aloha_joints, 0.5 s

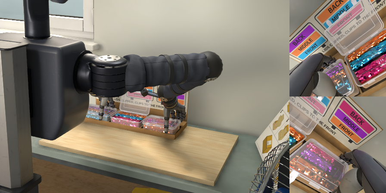R joints 93 44 -124 96 36 -42 88, 623 -230 61, 10 1 -99, 99 0 10, 96, tips 15 -9 124, 21 105 124, 4 102 126, -13 104 121, -27 97 106. L joints 66 28 -86 91 27 -67 75, 623 80 60, 11 0 -99, -99 0 -11, 96, tips 15 8 124, 20 -107 124, 4 -103 125, -13 -104 122, -28 -96 106. Torso joints 704. Base. Camera -897 -731 701, 88 36 -31, 39 -92 4
[1.159, 0.490, -1.501, 1.595, 0.476, -1.173, 1.309, 1.00, 0.015, 0.008, 0.124, 0.020, -0.107, 0.124, 0.004, -0.103, 0.125, -0.013, -0.104, 0.122, -0.028, -0.096, 0.106, 1.627, 0.762, -2.164, 1.672, 0.628, -0.726, 1.533, 1.00, 0.015, -0.009, 0.124, 0.021, 0.105, 0.124, 0.004, 0.102, 0.126, -0.013, 0.104, 0.121, -0.027, 0.097, 0.106, 0.704, 0.000, 0.000, 0.000]

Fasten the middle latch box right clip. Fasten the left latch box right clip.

[1.177, 0.498, -1.489, 1.618, 0.496, -1.200, 1.297, 1.00, 0.015, 0.015, 0.122, 0.020, -0.114, 0.120, 0.004, -0.110, 0.124, -0.013, -0.112, 0.119, -0.028, -0.103, 0.103, 1.654, 0.774, -2.158, 1.699, 0.647, -0.748, 1.518, 1.00, 0.015, -0.016, 0.121, 0.021, 0.112, 0.120, 0.004, 0.110, 0.124, -0.013, 0.111, 0.119, -0.027, 0.105, 0.101, 0.704, 0.000, 0.000, 0.000]
